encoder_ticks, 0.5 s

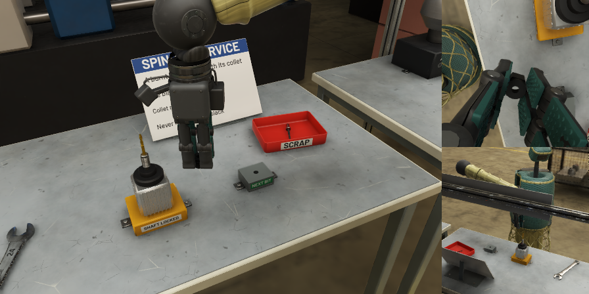R joints 137 43 57 123 -60 -75 -154, 577 -135 210, 0 1 -100, 64 -77 -1, 20. Torso joints 565. Base. Camera 203 180 568, 58 -58 -58, -73 -68 -5
3606,2536,2700,3444,1363,1193,300,20,565,0,0,2048

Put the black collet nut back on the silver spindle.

3561,2458,2733,3264,1389,1142,138,0,566,0,0,2048
